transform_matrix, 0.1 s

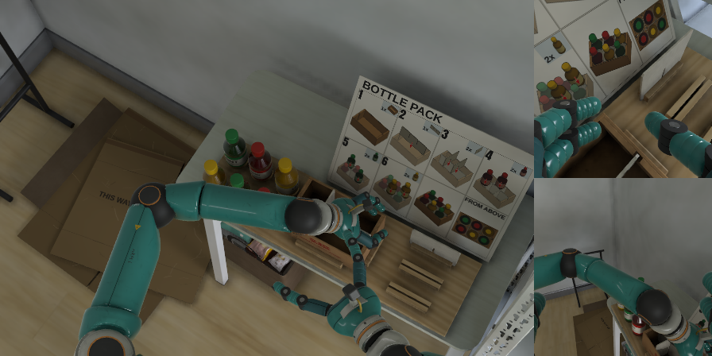R 385 -49 455, 47 85 -24, 88 -48 3, 126, tips 0 -75 146, 12 74 147, -12 74 147. L 622 -78 141, 50 -51 -70, -77 -63 -10, 36, tips 0 27 146, 12 -26 147, -12 -26 147. Camera 2 -255 1768, 34 25 -91, 45 -89 -7
right matrix: 0.091 0.876 0.473 0.385 0.228 -0.481 0.847 -0.049 0.969 0.031 -0.243 0.455; gripper: 0.126; thumb: 0.000 -0.075 0.146; index: 0.012 0.074 0.147; middle: -0.012 0.074 0.147
left matrix: 0.391 -0.774 0.498 0.622 -0.593 -0.626 -0.507 -0.078 0.704 -0.097 -0.704 0.141; gripper: 0.036; thumb: 0.000 0.027 0.146; index: 0.012 -0.026 0.147; middle: -0.012 -0.026 0.147

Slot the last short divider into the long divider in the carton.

right matrix: 0.091 0.877 0.472 0.385 0.227 -0.480 0.847 -0.049 0.970 0.030 -0.243 0.455
left matrix: 0.299 -0.863 0.407 0.628 -0.644 -0.497 -0.581 -0.101 0.704 -0.088 -0.705 0.141; thumb: 0.000 0.026 0.146
